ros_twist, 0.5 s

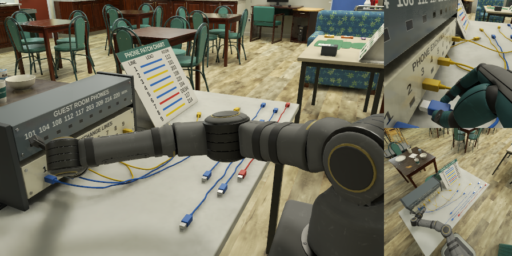R 690 -76 877, 66 -10 -74, -15 -99 1, 4, tips 13 28 104, 13 52 105, 5 38 53. Base. Camera 116 480 1312, 37 -84 -39, -91 -41 0

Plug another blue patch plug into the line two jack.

twist: {linear: {x: 0.016, y: -0.001, z: 0.001}, angular: {x: 0.01, y: 0.04, z: 0.02}}
gripper: {position: 0.000}
thumb: {thumb_x: 0.000, thumb_y: 0.000, thumb_z: 0.000}
index: {index_x: 0.000, index_y: 0.000, index_z: 0.000}
middle: {middle_x: 0.000, middle_y: 0.000, middle_z: 0.000}
cmd_vel: {linear: {x: 0.000, y: 0.000}, angular: {z: 0.000}}
